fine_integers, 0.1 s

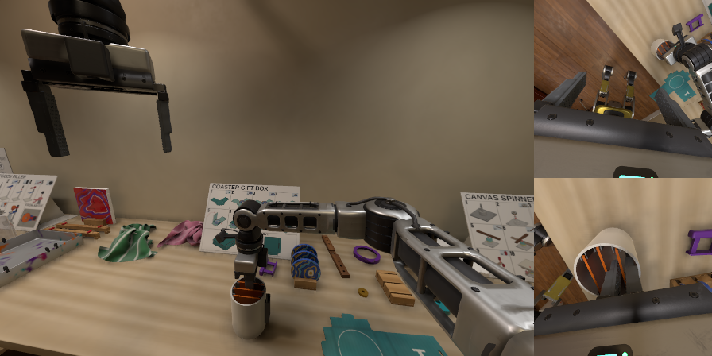R 499 -170 92, 0 0 -100, 84 -55 0, 10. L 445 41 474, 0 0 -100, 0 -100 0, 110. Base. Camera 124 -40 490, 88 -42 -24, -43 -90 0
49921,-16954,9197,-27631,-14895,65,965,44528,4098,47428,31408,4,15,11000,0,0,0

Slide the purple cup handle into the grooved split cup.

50011,-16997,10797,-27630,-14899,68,982,44532,4101,47430,31407,6,16,11000,-1,-2,-2
